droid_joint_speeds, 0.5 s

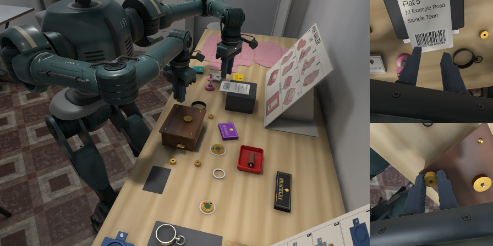R joints 94 -11 -91 96 -87 89 -160, 284 140 108, 0 -1 -100, 100 -5 0, 18. L joints 81 85 -73 125 -86 97 42, 338 357 134, 1 -1 -100, 4 -100 1, 30. Torso joints 328. Base. Camera 804 -472 646, -48 60 -63, 77 64 2

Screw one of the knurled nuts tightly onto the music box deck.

[-0.03, 0.04, -0.04, 0.05, -0.03, -0.03, 0.02, 1.00, 0.00, 0.00, 0.00, 0.00, 0.00, 0.00, 0.00, 0.73, 0.000, 0.000, 0.000, 0.000]
